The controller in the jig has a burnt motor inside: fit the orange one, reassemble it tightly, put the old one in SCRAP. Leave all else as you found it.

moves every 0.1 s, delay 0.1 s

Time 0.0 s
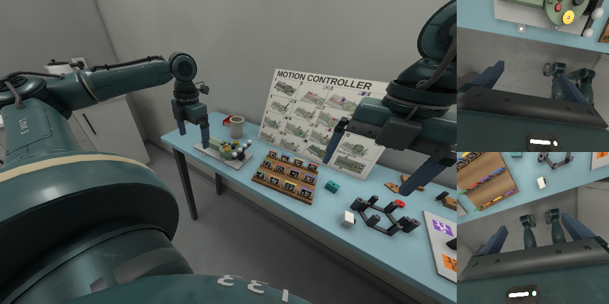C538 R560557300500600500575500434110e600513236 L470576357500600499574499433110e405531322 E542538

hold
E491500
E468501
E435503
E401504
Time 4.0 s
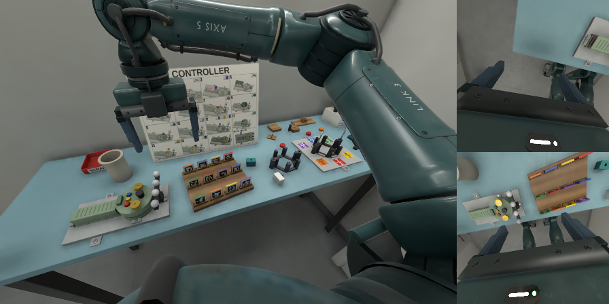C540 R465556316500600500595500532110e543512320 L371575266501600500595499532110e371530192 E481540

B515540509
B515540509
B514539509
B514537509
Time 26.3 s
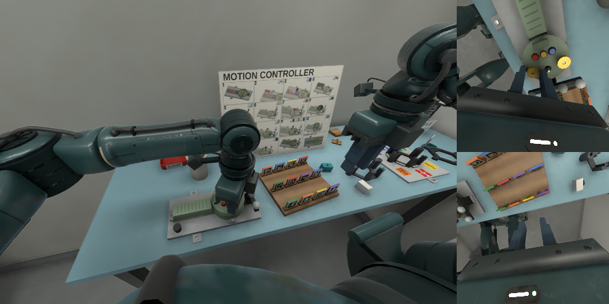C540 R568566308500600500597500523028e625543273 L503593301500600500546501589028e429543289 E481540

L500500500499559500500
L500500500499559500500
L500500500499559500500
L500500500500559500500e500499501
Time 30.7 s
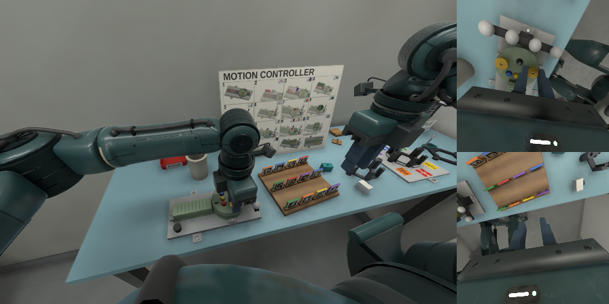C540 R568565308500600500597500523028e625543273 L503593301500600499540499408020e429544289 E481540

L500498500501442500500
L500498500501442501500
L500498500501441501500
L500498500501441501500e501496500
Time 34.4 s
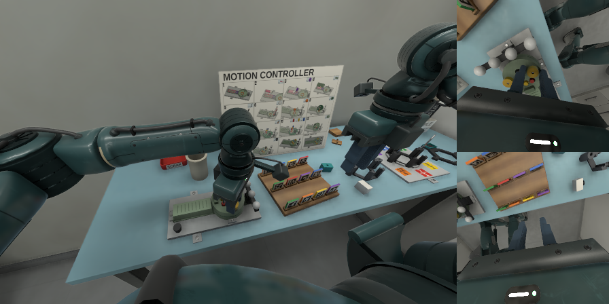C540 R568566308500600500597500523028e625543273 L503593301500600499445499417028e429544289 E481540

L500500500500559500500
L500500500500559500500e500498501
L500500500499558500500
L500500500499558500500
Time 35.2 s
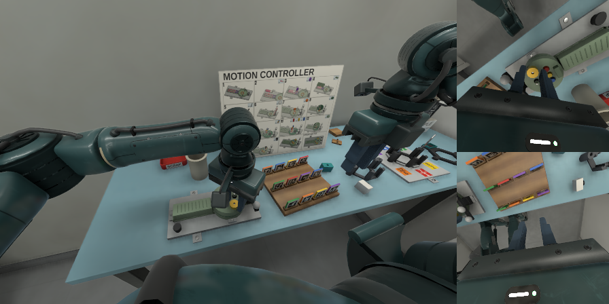C540 R568565308500600500597500523028e625543273 L503593301499600500423500564028e429544289 E481540

hold
L500500500500502500500
hold
L500500500500499500472
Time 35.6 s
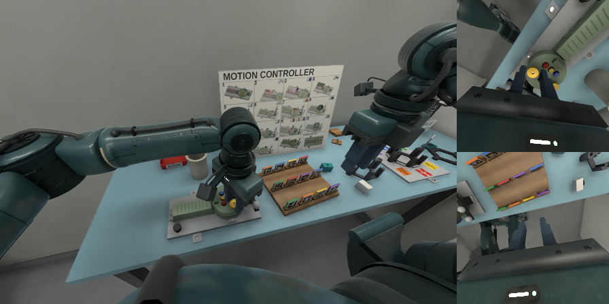C540 R568565308500600500597500523028e625543273 L503593301499600499438500578028e429544289 E481540

L500500500500497500500e499496500
L500500500500491500500
L500500500500472500500
L500500500501454500500
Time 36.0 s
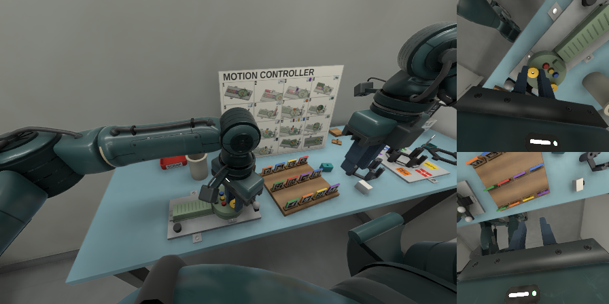C540 R568565308500600500597500523028e625543273 L503593301499600499431500572020e429544289 E481540

L500500500501444500500
L500500500501441500500
L500500500500441500500e500498501
L500500500500442500500
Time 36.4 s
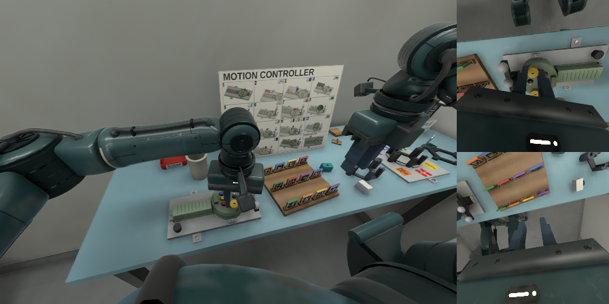C540 R568565308500600500597500523028e625543273 L503593301500600499400500501020e429544289 E481540

L500500500501441500500
L500500500501442500500
L500500500500442500500e500499501
L500500500500441500500
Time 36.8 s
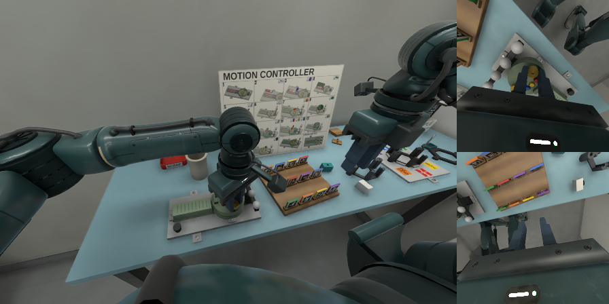C540 R568565308500600500597500523028e625543273 L503592301500600499432499427020e429544289 E481540

L500500500500441500500
L500500500500441501500
L500500500501441501500e500497500
L500500500501442500500
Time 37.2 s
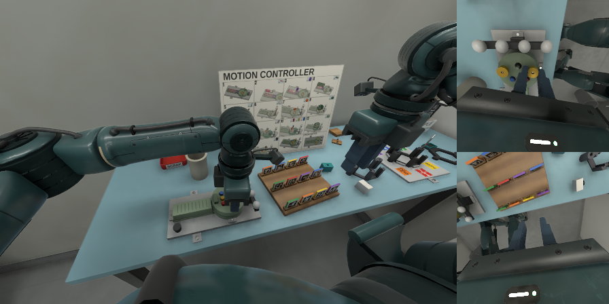C540 R568565308500600500597500523028e625543273 L503592301500600499509499400020e429544289 E481540

L500500500501441500500
L500500500501441500500e501498500
L500500500501442501500
L500500500501441501500
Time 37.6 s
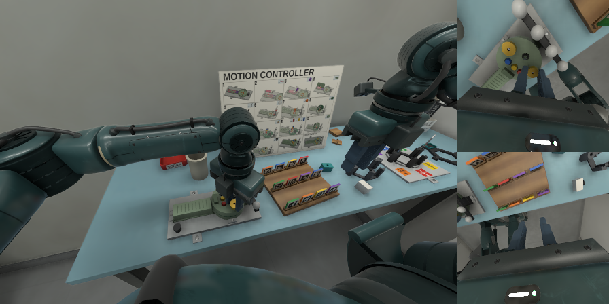C540 R568565308500600500597500523028e625543273 L503593301500600499580500440020e429543289 E481540

L500500500500441501500
L500500500500441500500e501497500
L500500499501441500500
L500500499501442501500
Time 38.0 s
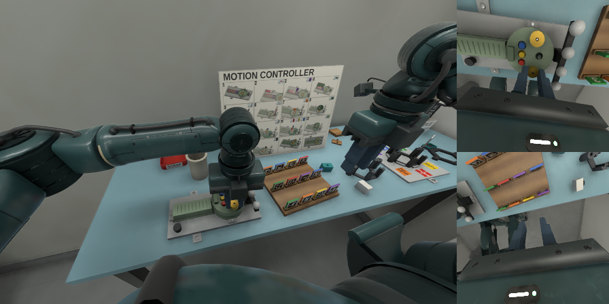C540 R568565308500600500597500523028e625543273 L503593301500600499598500520020e429543289 E481540

L500500500500442500500
L500500500500441500500
L500500500500441500500e501496500
L500500500500445500500
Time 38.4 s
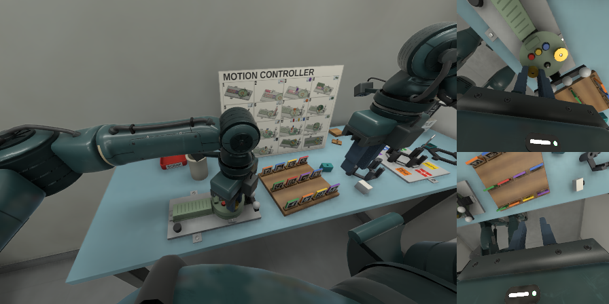C540 R568565308500600500597500523028e625543273 L503593301500600499550501586020e429543289 E481540

L500500500500465500500
hold
hold
L500500500500500500500
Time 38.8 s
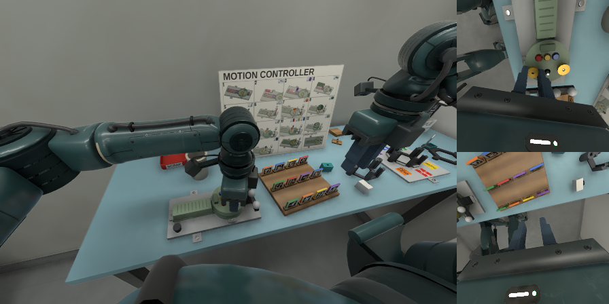C540 R568565308500600500597500523028e625543273 L503592301500600499511501599020e429541289 E481540

hold
L500500500500500500510
L500500500500503500508
L500500500500509500500
L500500500500528500500
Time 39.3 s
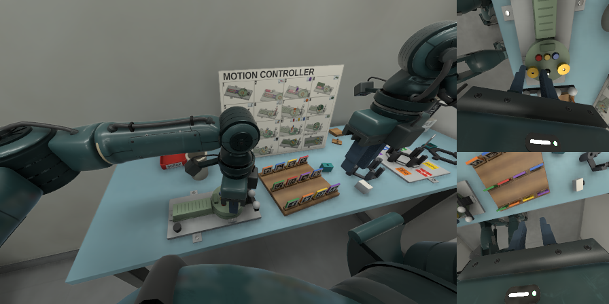C540 R568565308500600500597500523028e625543273 L503592301500600499514501599028e429541289 E481540

L500500500500546500500
L500500500500556500500
L500500500500559500500
L500500500500558500500
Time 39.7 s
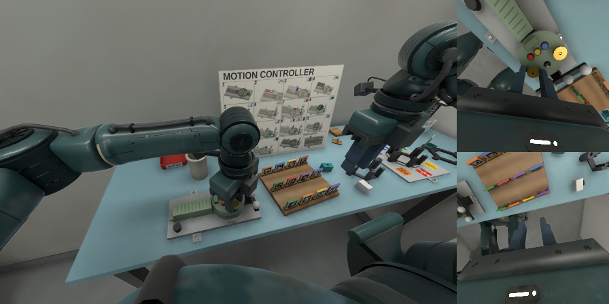C540 R568565308500600500597500523028e625543273 L503592301500600500571501570028e429542289 E481540

L500500500500558500500e500499500
L500500500499559500500
L500500500499559500500
L500501500500558500500
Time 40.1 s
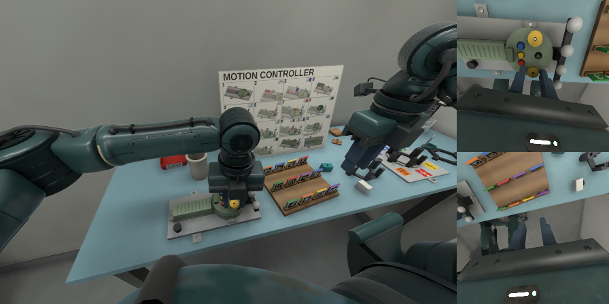C540 R568565308500600500597500523028e625543273 L503593301500600499600500494028e429543289 E481540

L500500500500558500500
L500500500500558500500e501498500
L500500500499559500500
L500500500500559500500
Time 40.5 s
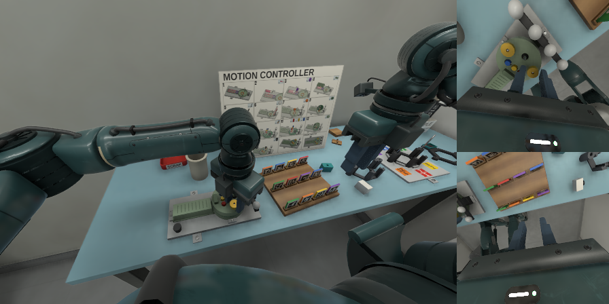C540 R568565308500600500597500523028e625543273 L503593301500600500562500422028e429543289 E481540

L500500500500558500500
L500500500500559500500
L500500500499559500500
L500500500499559500500e500499501
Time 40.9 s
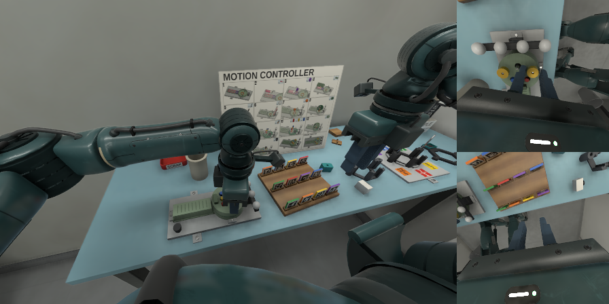C540 R568566308500600500597500523028e625543273 L503593301500600499483499401028e429544289 E481540

L500500500500558500500
L500500500500559500500
L500500500500558500500
L500500500500558500500
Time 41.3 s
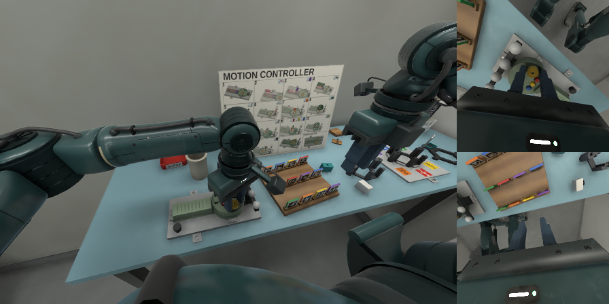C540 R568565308500600500597500523028e625543273 L503592301499600499416499446028e429544289 E481540

L500500500500559500500e500498501
L500500500499559500500
L500500500499558500500
L500500500499558500500
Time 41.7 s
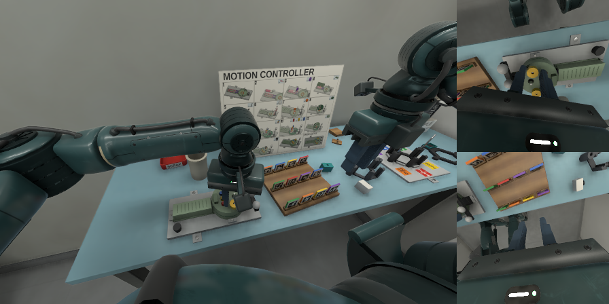C540 R568565308500600500597500523028e625543273 L503592301499600499404499527028e429543289 E481540

L500500500500555499500
L500500500500536499500
L500500500500514500500
hold
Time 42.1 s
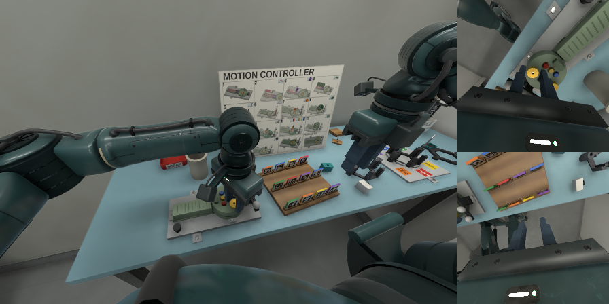C540 R568565308500600500597500523028e625543273 L503592301500600499438500578028e429544289 E481540

hold
L500500500500497500472
L500500500500491500500e500496501
L500500500500472500500
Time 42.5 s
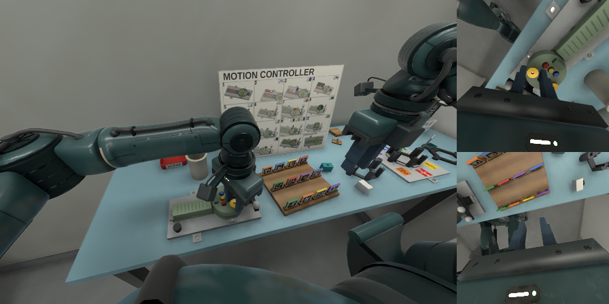C540 R568565308500600500597500523028e625543273 L503592301500600499436500577022e429544289 E481540

L500500500500453500500
L500500500501443500500
L500500500501442500500
L500500500500441500500e500498501
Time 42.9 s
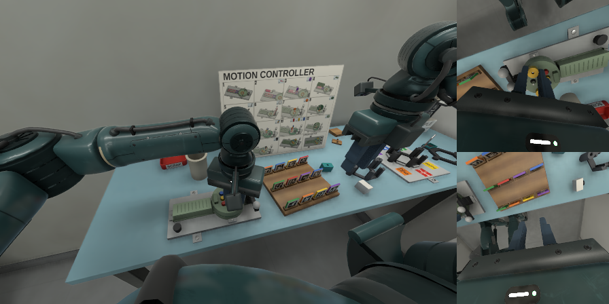C540 R568565308500600500597500523028e625543273 L503592301500600500402500522020e429544289 E481540

L500500500500442500500
L500500500500441500500
L500500500500441500500
L500500500501442501500
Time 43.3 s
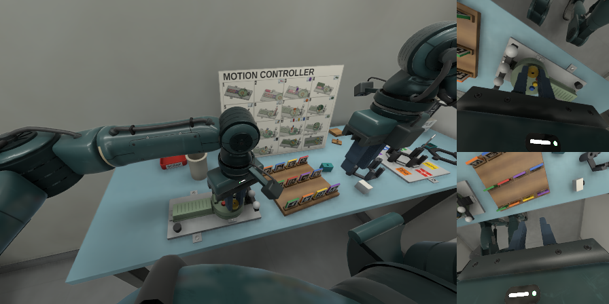C540 R568565308500600500597500523028e625543273 L503592301500600499419499442020e429544289 E481540

L500500500501442501500e501496500
L500500500500441500500
L500500500500441500500
L500500500501442500500
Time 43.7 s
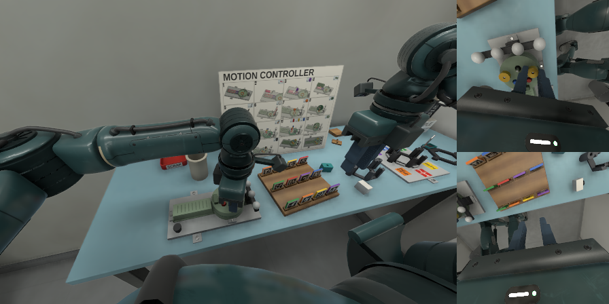C540 R568566308500600500597500523028e625543273 L503593301500600499489499401020e429543289 E481540

L500500500501441500500e500499501
L500500500501441500500
L500500500501441500500
L500500500501442501500e501497500
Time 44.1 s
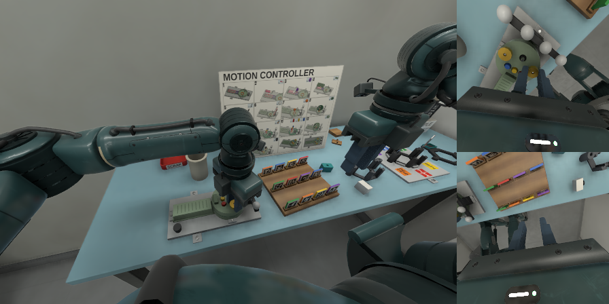C540 R568566308500600500597500523028e625543273 L503593301500600499566500425020e429544289 E481540

Re500502500 L500499500500442501500
L500499500500441501500
L500499500501442501500e500498500
L500499500501442500500
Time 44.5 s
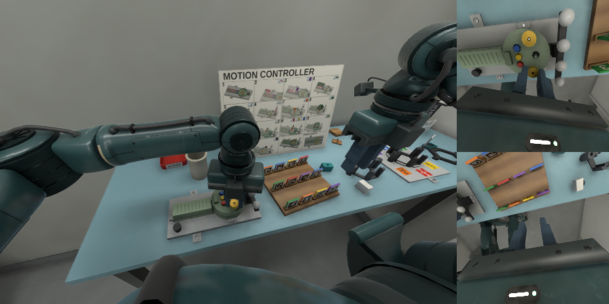C540 R568565308500600500597500523028e625543273 L503592301500600499600500499020e429543289 E481540

L500499500501441501500
L500499500500441501500e501495500
L500499500501442500500
L500499500501442500500
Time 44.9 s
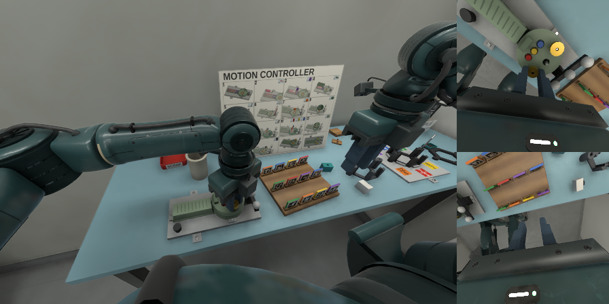C540 R568565308501600500597500523028e625543273 L503592301500600499568501573020e429542289 E481540

L500499500500445500500
L500499500500464500500
hold
hold
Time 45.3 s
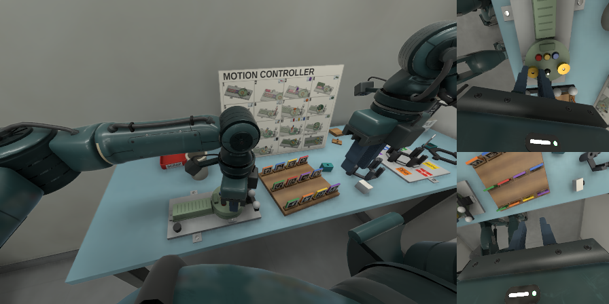C540 R568565308500600500597500523028e625543273 L503592301500600499512501599020e429542289 E481540

hold
L500499500500506500510
L500499500500514500508
L500499500500532500500
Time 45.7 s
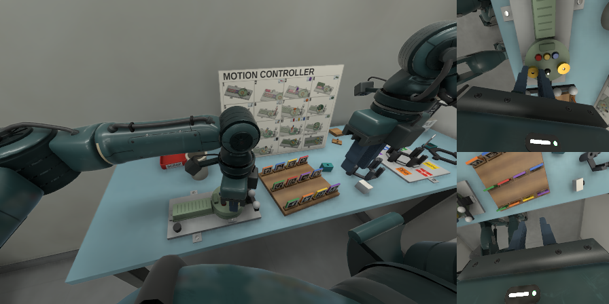C540 R568565308500600500597500523028e625543273 L503592301500600499517501599025e429542289 E481540

L500500500500548500500
L500501500500557500500e500499500
L500501499500558500500
L500500500500558500500
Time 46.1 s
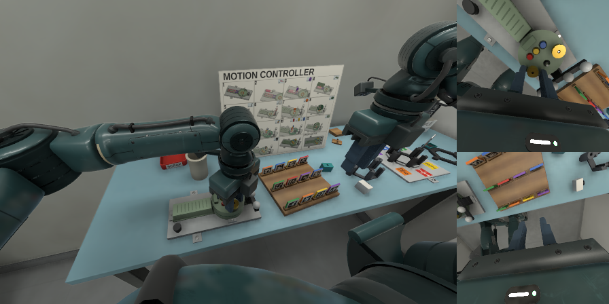C540 R568565308500600500597500523028e625543273 L503592301500600500575501566028e429542289 E481540

L500500500499558500500
L500500500499559500500
L500500500500559500500
L500500500500558500500e501498500
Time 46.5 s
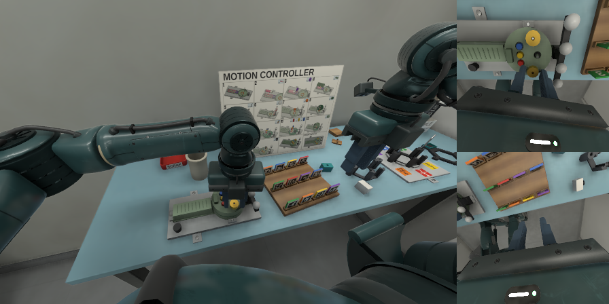C540 R568565308500600500597500523028e625543273 L503592301500600499599500488028e429543289 E481540

L500500500500558500500
L500500500500558500500
L500500500500559500500
L500500500499559500500
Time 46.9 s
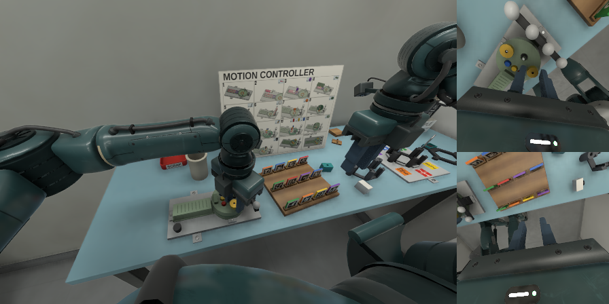C540 R568565308500600500597500523028e625543273 L503592301500600500558500419028e429543289 E481540

L500500500499558500500
L500500500500559500500e500498499
L500500500500558500500
L500500500500559500500
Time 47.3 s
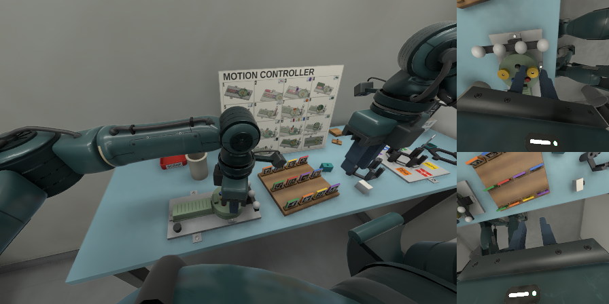C540 R568565308500600500597500523028e625543273 L503592301500600500478499402028e429543289 E481540

L500500500500558500500
L500500500500558500500
L500500500500559500500
L500500500499559500500e499499500
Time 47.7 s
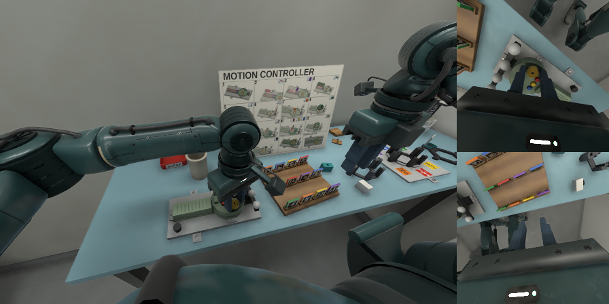C540 R568565308500600500597500523028e625543273 L503592301500600500413499450028e429544289 E481540

L500500500499555500500
L500500500500535500500
L500500500500515500500
hold
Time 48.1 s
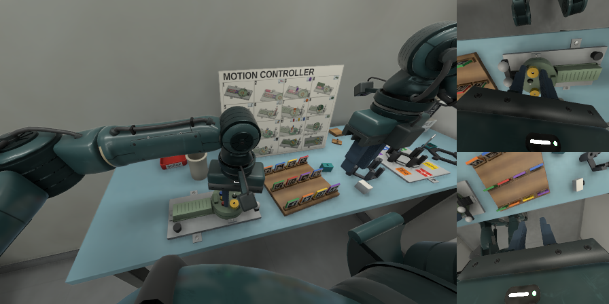C540 R568565308500600500597500523028e625543273 L503592301499600499401500511028e429544289 E481540

hold
L500500500500499500472
hold
hold
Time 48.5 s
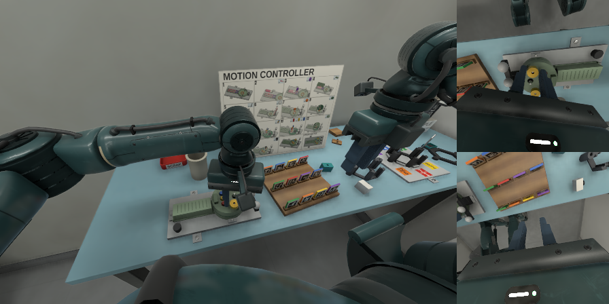C540 R568565308500600500597500523028e625543273 L503592301499600499401500511022e429544289 E481540

hold
L500500500500497500500
L500500500500478500500
L500500500501458500500
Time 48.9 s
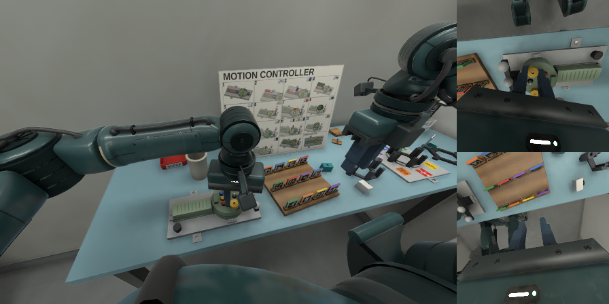C540 R568565308500600500597500523028e625543273 L503592301499600499400500507020e429544289 E481540

L500500500501447500500e499498501
L500500500501446500500
L500500500500445500500
L500500500500445500500
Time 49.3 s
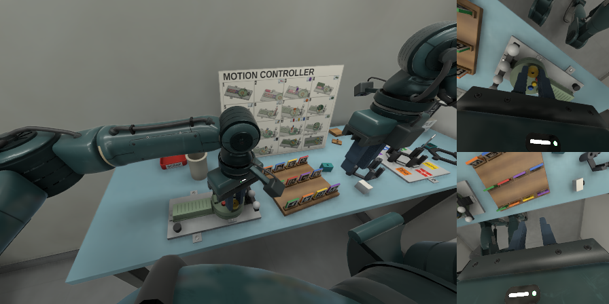C540 R568565308500600500597500523028e625543273 L503592301500600499422499438020e429543289 E481540

L500500500500445500500e500498501
L500500500501446500500
L500500500501445501500
L500500500500445501500
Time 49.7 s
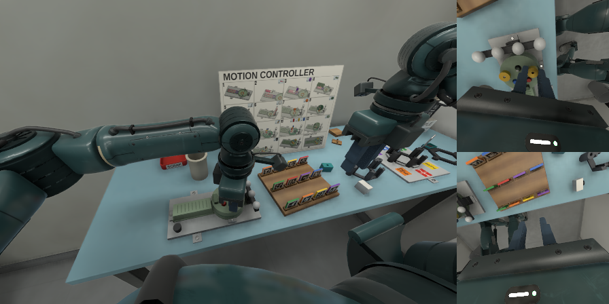C540 R568565308500600500597500523028e625543273 L503592301500600499489499401020e429543289 E481540

L500500500500445500500e501497500
L500500500501445500500
L500500500501445500500
L500500500501445500500
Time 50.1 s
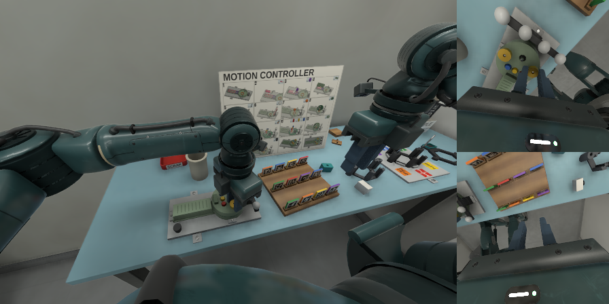C540 R568566308500600500597500523028e625543273 L503592301500600499562500422020e429543289 E481540

L500500500501445500500
L500500500501445500500e501497500
L500500500500445501500
L500500500500445501500
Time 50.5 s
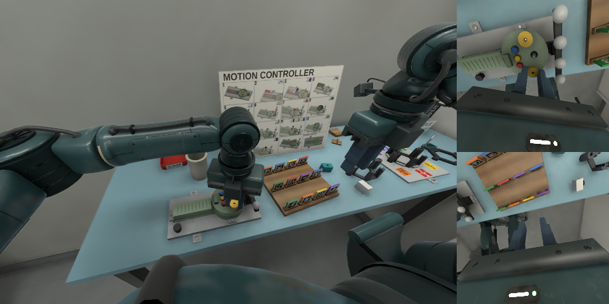C540 R568566308500600500597500523028e625543273 L503592301500600499599500489020e429543289 E481540

L500500500501445500500
L500500500501444501500e501497500
L500500500500445501500
L500500500500449500500
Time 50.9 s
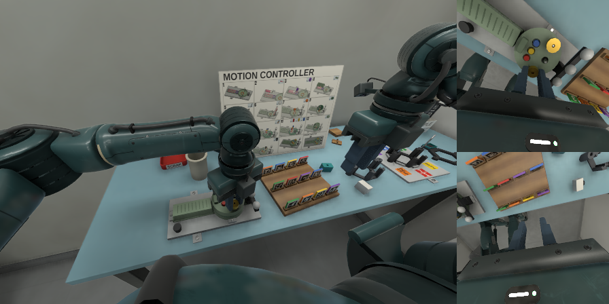C540 R568565308500600500597500523028e625543273 L503592301500600500577501563020e429542289 E481540

L500498500500467500500
L500496500
hold
hold
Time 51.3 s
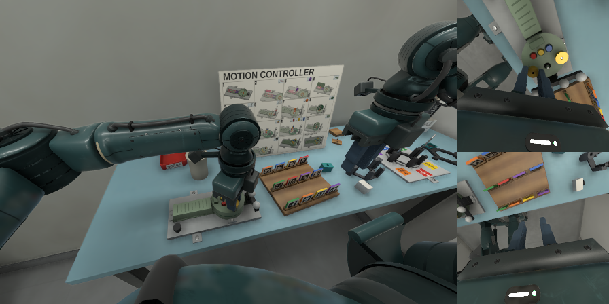C540 R568565308500600500597500523028e625543273 L503591301500600499548501588020e429542289 E481540

hold
L500490500
L500481499500502500500
L498479499500513500500
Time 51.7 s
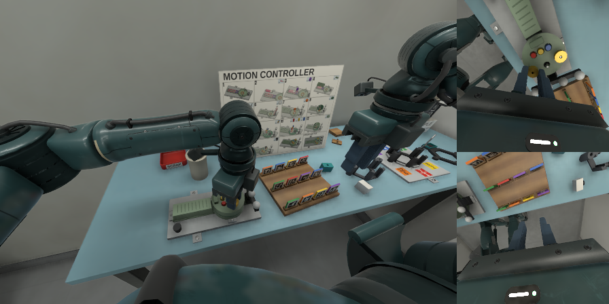C540 R568565308500600500597500523028e625543273 L503588301500600499548501588020e429541289 E481540

L495483498500527500500
L492491497500541500500e492495498
L490497497500550500500
L490501497500555500500
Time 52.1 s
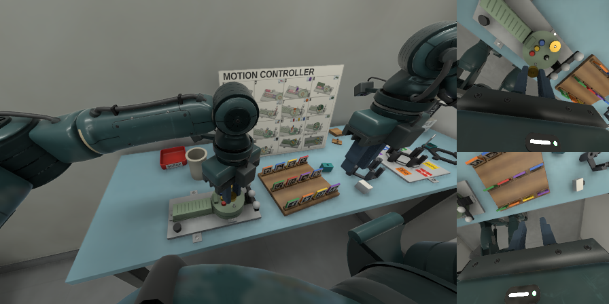C540 R568565308500600500597500523028e625543273 L501582300500600500581500559020e427538289 E481540

L490502497499556500500
L489502497500557500500
L490502496500557500500
L490502496500557500500
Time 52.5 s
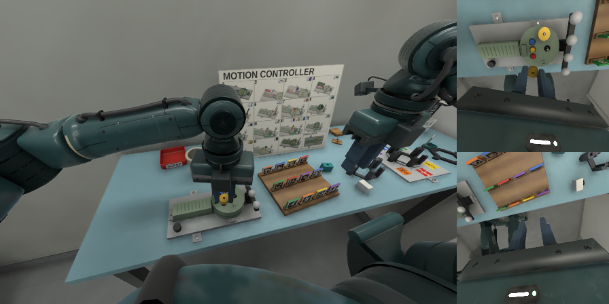C540 R568565308500600500597500523028e625543273 L496583299500600500598500482020e423540288 E481540

L490502496499557500500e490501497
L489502497499557500500
L489502497500557500500
L490501497500557500500e490491496
